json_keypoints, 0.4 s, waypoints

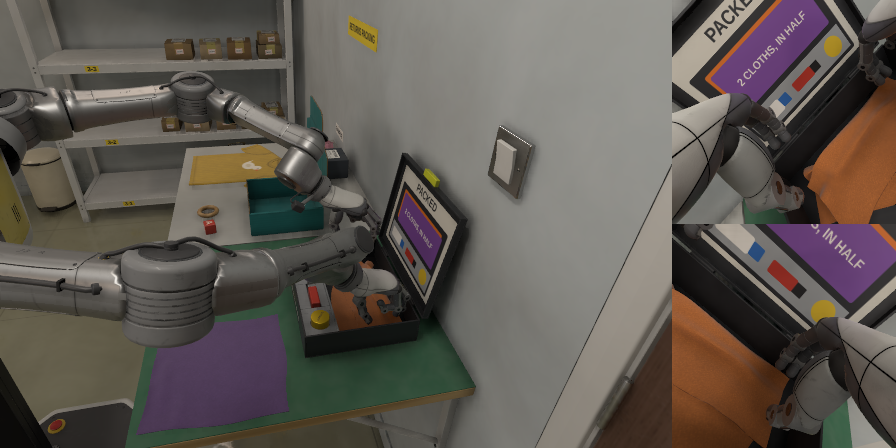R 823 -107 47, 16 -1 -99, 98 10 16, 45, tips 14 20 134, 26 81 136, 7 81 135, -11 43 71. L 818 95 110, 22 4 -98, -94 27 -20, 59, tips 12 -13 134, 26 -89 135, 7 -88 135, -11 -43 71. Base. Camera 563 -743 701, 20 82 -53, 97 -22 2
{"right": {"points": [803.0, -105.5, 165.3, 791.0, -110.3, 41.7, 854.4, -103.6, 52.2], "thumb": [13.7, 20.4, 133.7], "index": [26.0, 81.3, 135.8], "middle": [6.6, 81.0, 135.3], "ring": [-10.7, 43.3, 71.1]}, "left": {"points": [792.1, 90.8, 227.3, 780.8, 105.6, 102.4, 855.0, 84.4, 118.0], "thumb": [12.5, -13.4, 134.0], "index": [25.7, -88.5, 135.1], "middle": [6.7, -88.2, 135.2], "ring": [-11.1, -43.3, 71.2]}, "base": [0.0, 0.0, 0.000]}

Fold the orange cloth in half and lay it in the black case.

{"right": {"points": [802.9, -108.2, 165.4, 790.7, -117.2, 42.1, 853.0, -104.5, 51.8], "thumb": [13.8, 20.4, 133.8], "index": [26.0, 81.1, 135.3], "middle": [6.6, 81.1, 135.3], "ring": [-10.7, 43.6, 70.4]}, "left": {"points": [783.3, 96.4, 189.7, 783.6, 114.6, 64.6, 854.4, 85.3, 85.8], "thumb": [12.6, -13.5, 134.1], "index": [25.7, -88.3, 135.1], "middle": [6.7, -88.1, 135.2], "ring": [-11.1, -43.3, 71.3]}}
